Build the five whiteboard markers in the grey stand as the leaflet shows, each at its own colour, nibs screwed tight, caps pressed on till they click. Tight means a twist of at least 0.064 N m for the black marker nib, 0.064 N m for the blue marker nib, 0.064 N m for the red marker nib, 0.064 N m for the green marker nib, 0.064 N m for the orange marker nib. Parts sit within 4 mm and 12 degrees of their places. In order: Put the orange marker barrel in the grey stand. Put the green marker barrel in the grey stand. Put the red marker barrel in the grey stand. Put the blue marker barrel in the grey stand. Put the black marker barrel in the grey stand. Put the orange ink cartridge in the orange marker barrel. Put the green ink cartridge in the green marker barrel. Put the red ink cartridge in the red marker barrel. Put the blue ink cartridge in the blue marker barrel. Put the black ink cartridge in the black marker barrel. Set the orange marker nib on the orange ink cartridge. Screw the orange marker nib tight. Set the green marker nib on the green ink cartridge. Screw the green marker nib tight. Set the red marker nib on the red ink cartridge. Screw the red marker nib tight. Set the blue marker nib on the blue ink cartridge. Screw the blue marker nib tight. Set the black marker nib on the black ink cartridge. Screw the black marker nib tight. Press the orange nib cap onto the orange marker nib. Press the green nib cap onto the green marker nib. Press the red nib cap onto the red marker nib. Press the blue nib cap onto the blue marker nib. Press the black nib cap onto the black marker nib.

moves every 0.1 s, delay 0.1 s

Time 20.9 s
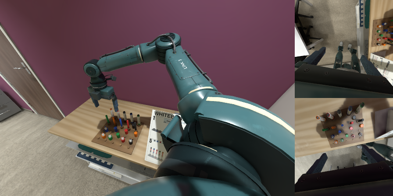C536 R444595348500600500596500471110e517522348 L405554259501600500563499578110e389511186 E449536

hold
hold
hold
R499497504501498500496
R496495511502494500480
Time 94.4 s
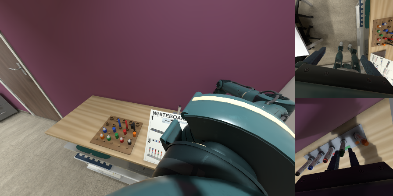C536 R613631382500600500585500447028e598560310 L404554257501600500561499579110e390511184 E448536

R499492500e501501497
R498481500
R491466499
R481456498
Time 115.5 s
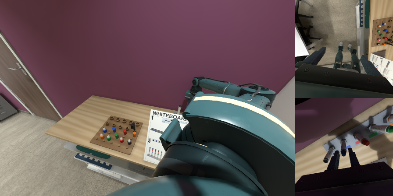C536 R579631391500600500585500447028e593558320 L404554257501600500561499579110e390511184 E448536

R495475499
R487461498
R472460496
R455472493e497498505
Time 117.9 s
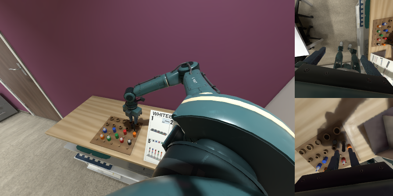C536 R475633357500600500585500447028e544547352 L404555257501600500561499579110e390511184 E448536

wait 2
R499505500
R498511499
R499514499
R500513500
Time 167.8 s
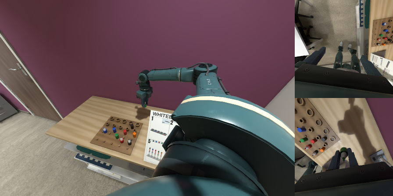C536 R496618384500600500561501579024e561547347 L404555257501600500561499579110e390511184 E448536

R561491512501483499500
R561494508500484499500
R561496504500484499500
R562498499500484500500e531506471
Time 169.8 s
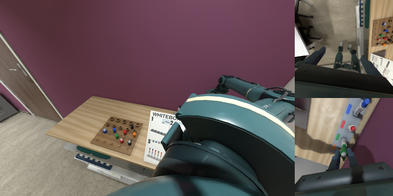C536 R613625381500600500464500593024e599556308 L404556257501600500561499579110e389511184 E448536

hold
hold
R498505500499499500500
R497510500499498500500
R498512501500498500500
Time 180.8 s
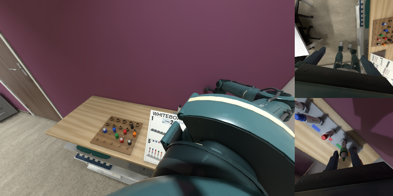C536 R612631381500600500572500570034e598557310 L404555257501600500561499579110e390511184 E448536

R500500500501446500500
R500500500501446500500
R500500500501447500500
R500500500500459500500
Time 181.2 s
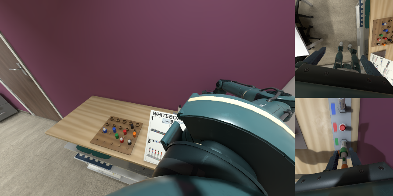C536 R612631381500600500509500600034e598557310 L404555257501600500561499579110e390511184 E448536

R500500500500480500500
hold
hold
R500500500500500500486
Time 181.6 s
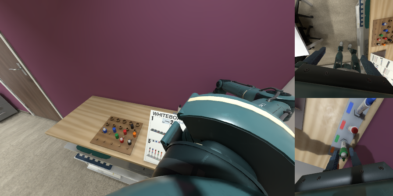C536 R612631381500600500462500593034e598557310 L404555257501600500561499579110e390511184 E448536

hold
hold
hold
R500500500500512500500
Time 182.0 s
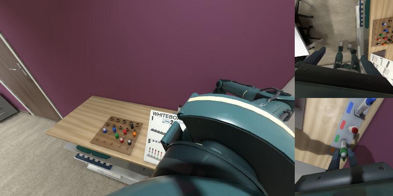C536 R612631381500600500462500593024e598557310 L404555257501600500561499579110e390511184 E448536

R500500500500533500495e500503499
R500500500500548500500
R500500500499553500500
R500500500499554500500
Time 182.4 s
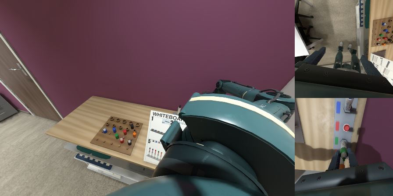C536 R612632381500600500504500600024e598558310 L405555257501600500561499579110e390511184 E448536

R500500500499554500500
R500500500499553500500
R500500500500553501500
R500500499500554501500e501503500
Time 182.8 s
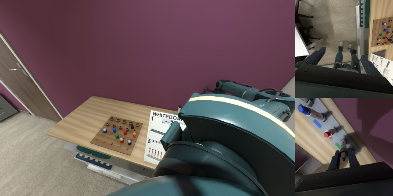C536 R612632382500600500574500567024e598557310 L404555257501600500561499579110e390511184 E448536

R499500499500554501500
R499500500499553501500
R499500500499553501500
R499501500499554501500
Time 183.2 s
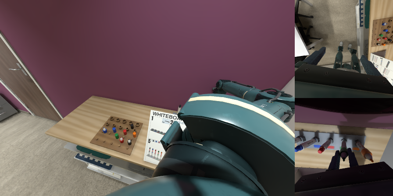C536 R612631381500600500600500493024e598557310 L404555257501600500561499579110e390511184 E448536

R499501500500554501500
R500501500500553501500e500503500
R500501500500553501500
R500501500500554501500
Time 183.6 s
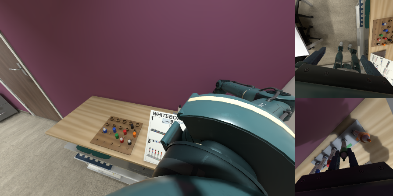C536 R612631382501600500564500423024e598557310 L404555257501600500561499579110e390511184 E448536

R499501500500554501500
R499501500500553501500
R500501500500553501500
R500501500500541500500e500503500
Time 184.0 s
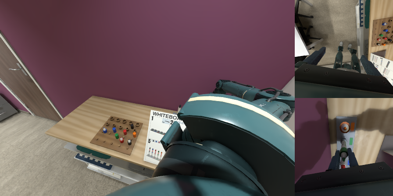C536 R612631381500600500499500400024e598557310 L404555257501600500561499579110e390511184 E448536

R500501500500520500500
hold
hold
hold
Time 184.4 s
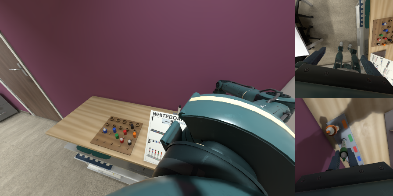C536 R612632381500600500453500412024e598558310 L405555257501600500561499579110e390511184 E448536

R500501500500500500510
hold
hold
hold
R500499500500488500500
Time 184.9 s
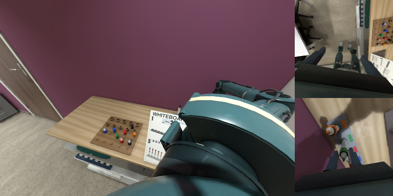C536 R612632381500600500453500412034e598558310 L404555257501600500561499579110e390511184 E448536

R500499500500467500500
R500500501500452500500
R500500501500447500500
R500500500500446500500
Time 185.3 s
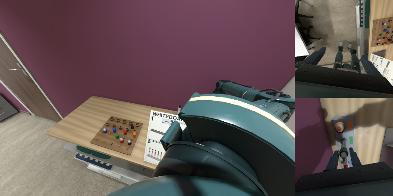C536 R612632382500600500493500400034e598558310 L404555257501600500561499579110e390511184 E448536

R500500499500446500500
R500500500501447500500
R500500500501447500500
R500500500500446499500
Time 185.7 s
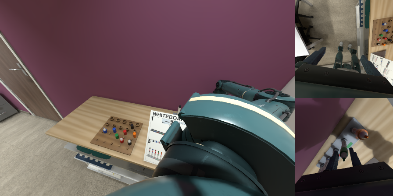C536 R612632382500600500567500426034e598558310 L404555257501600500561499579110e390511184 E448536

R500500500500446499500
R500500500500447500500
R500500500500447500500
R500500500501447500500
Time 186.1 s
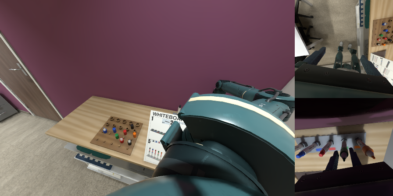C536 R612632381500600500600500497034e598557310 L404555257501600500561499579110e390511184 E448536

R500500500501447500500
R500500500500446500500e499504498
R500500500500446499500
R501500500500447499500
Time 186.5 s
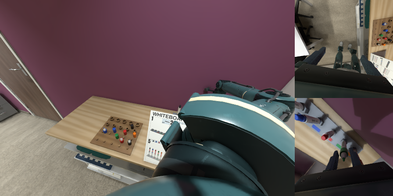C536 R612632381500600500578500562034e598558310 L404555257501600500561499579110e390511184 E448536

R500500500501447500500
R500500500501446500500
R500500500500446500500
R500500500500459500500
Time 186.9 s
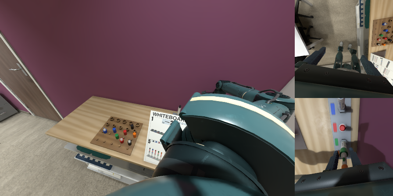C536 R612632381500600500499500600034e598558310 L404556257501600500561499579110e390511184 E448536

R500500500500480500500
hold
hold
R500500500500500500486
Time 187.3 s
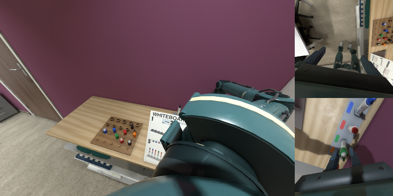C536 R612632381500600500462500593034e598558310 L404556257501600500561499579110e390511184 E448536

hold
hold
hold
R500500500500512500500
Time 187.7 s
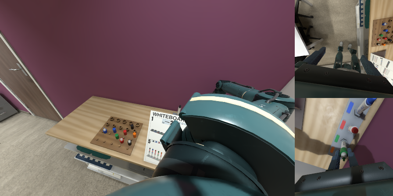C536 R612632381500600500462500593024e598558310 L404556257501600500561499579110e390511184 E448536

R500500500500534500496
R500500500500549500500
R500500500499553500500
R500500500499553500500e499504500
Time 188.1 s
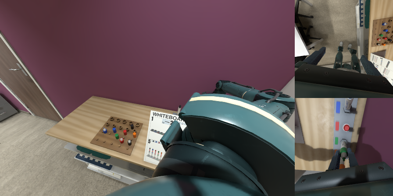C536 R612632381500600500504500600024e598558310 L404556257501600500561499579110e390511184 E448536

R500500500499553500500
R500500500500553501500
R500501500500554501500
R499501500499554501500
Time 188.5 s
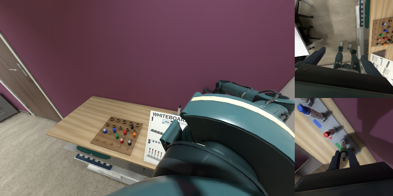C536 R612632382500600500567500574024e598559310 L404556257501600500561499579110e389511184 E448536

R499501500499553501500
R499501500500553501500
R499501500500554501500
R499501500500554501500
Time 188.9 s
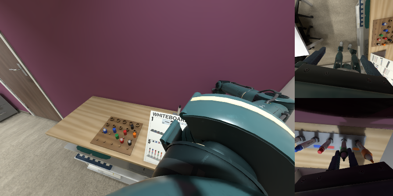C536 R612633382500600500600500493024e598559310 L404556257501600500561499579110e390511184 E448536

R499501500499553501500
R500501500500553501500
R500501500500554501500
R500501500500554501500
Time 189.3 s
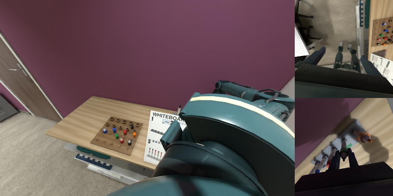C536 R612633382501600500564499423024e598558310 L404556257501600500561499579110e389511184 E448536

R500501500500553501500
R500501500500553501500e501503500
R499501500500554500500
R499501500500542500500
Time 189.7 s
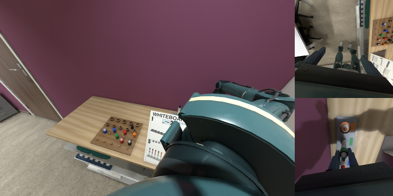C536 R612633381500600500499500400024e598558310 L404556257501600500561499579110e390512184 E448536

R500501500500520501500
hold
hold
R499501500500500500510
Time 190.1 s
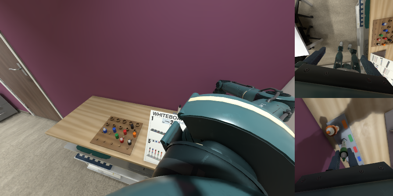C536 R612632381500600500453500412024e598557310 L404555257501600500561499579110e390511184 E448536

hold
hold
hold
R500500500500496500500
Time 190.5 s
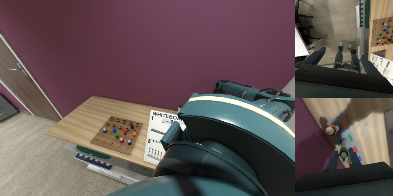C536 R612632381500600500453500412034e598557310 L404555257501600500561499579110e390511184 E448536

R500500500500477500500
R500500501500457500500
R500499500500449500500
R500499500500447500500
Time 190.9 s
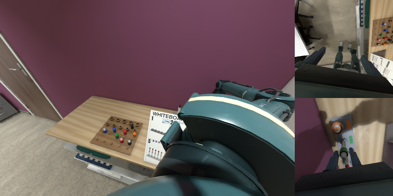C536 R612632382500600500484500401034e598557310 L404555257501600500561499579110e390511184 E448536

R501500500500446500500
R501500500501446500500
R500500500501447500500
R500500500500447499500
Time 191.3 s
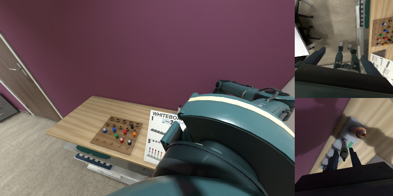C536 R612632382500600500560500420034e598557310 L404555257501600500561499579110e390511184 E448536

R500500500500446499500
R500500500500446500500
R500500500500447500500e499504499
R500500500501447500500
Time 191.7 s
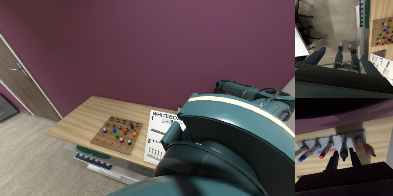C536 R612632381500600500597500478034e598557310 L404555257501600500561499579110e390511184 E448536

R500501499501446500500
R500500500500446500500
R500499500500447499500
R500500500501447499500
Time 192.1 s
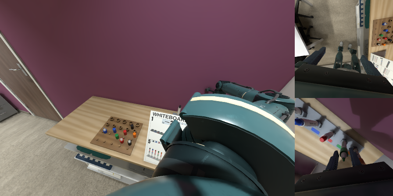C536 R612633381500600500578500563034e598559310 L405556257501600500561499579110e389511184 E448536

R500500500501446500500
R500500500500450500500
R500500500500469500500
R500500500500489500500
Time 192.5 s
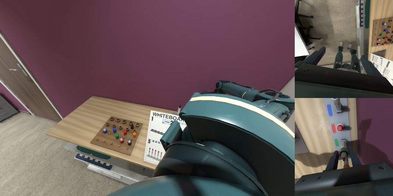C536 R612633381500600500511500599034e598558310 L404556257501600500561499579110e389511184 E448536

hold
R500500500500500500497
hold
R500500500500500500497
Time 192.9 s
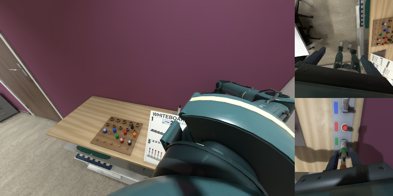C536 R612633381500600500501500600032e598558310 L404556257501600500561499579110e389511184 E448536

R500500500500500500497
R500500500500500500497
R500500500500500500497
R500500500500500500497
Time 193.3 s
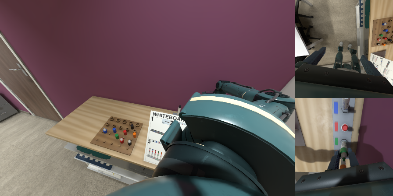C536 R612633381500600500501500600026e598558310 L404556257501600500561499579110e389511184 E448536

R500500500500500500497
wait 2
R500500500500504500500
R500500500500522500500
R500500500500542500500
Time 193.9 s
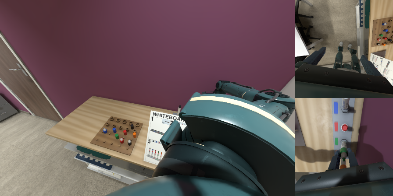C536 R612633381500600500503500600024e598558310 L404556257501600500561499579110e389511184 E448536

R500500500499552500500e500502501
R500500500499553500500
R500500500500553500500
R500500500500554500500
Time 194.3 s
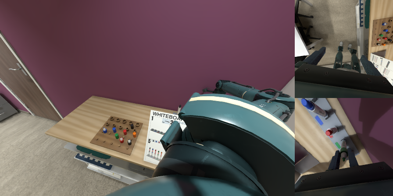C536 R612632381500600500567500575024e598558310 L404555257501600500561499579110e390511184 E448536

R500500500499554501500
R500500500499553501500
R500501500500553500500e500503499
R499501500500553500500
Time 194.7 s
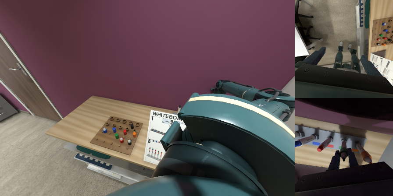C536 R612632382500600500599500514024e598557310 L404555257501600500561499579110e390511184 E448536

R500501500500553501500
R500501500499553501500
R500500500499554501500
R500500500500554500500
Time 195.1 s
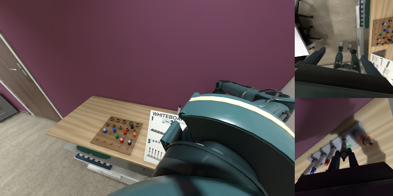C536 R612632382500600500573500431024e598558310 L404555257501600500561499579110e390511184 E448536

R500501500500553500500
R500501500500553500500
R500501500500554501500e500503499
R500500500500550501500
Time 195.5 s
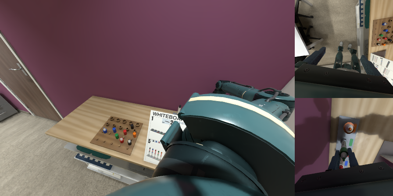C536 R612632381500600500501500400025e598557311 L404555257501600500561499579110e390511184 E448536

R500500500500532500500
R500500500500513500500
R500500500500504500500
hold
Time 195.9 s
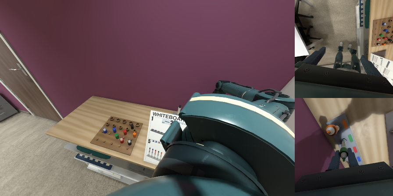C536 R612633381500600500455500411025e598558310 L404555257501600500561499579110e390511184 E448536

hold
R500500500500500500515
hold
hold
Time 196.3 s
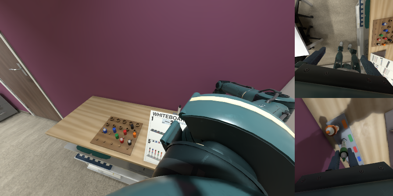C536 R612633381500600500453500412025e598558310 L404555257501600500561499579110e390511184 E448536

hold
R500499500
R500491500
R500481500
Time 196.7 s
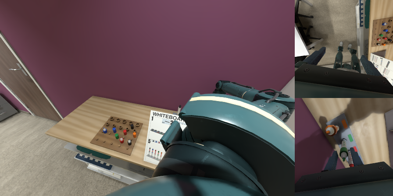C536 R612632381500600500453500412039e598558310 L404555257501600500561499579110e390511184 E448536

R497465500500499500500
R491452501500496500500
R476451501500490500500
R460460502500484500500
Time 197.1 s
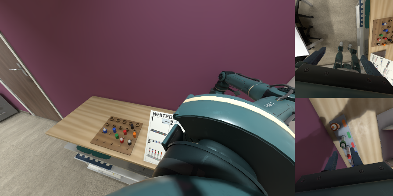C536 R610618382500600500455500411039e600553308 L404555257501600500561499579110e390511184 E448536

R446479503500479500500e499498503
R439497504499476500500
R436508504499475500500
R437512503500475500500
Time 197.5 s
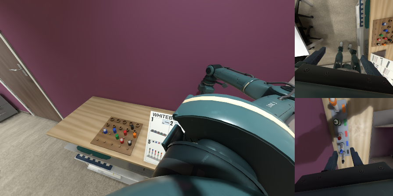C536 R586610383501600500488500401039e600552308 L404557257501600500561499579110e389512184 E448536

R437512503500476501500
R437511503500476501500e486501525
R437512503500475500500e483502527
R437512503500475500500
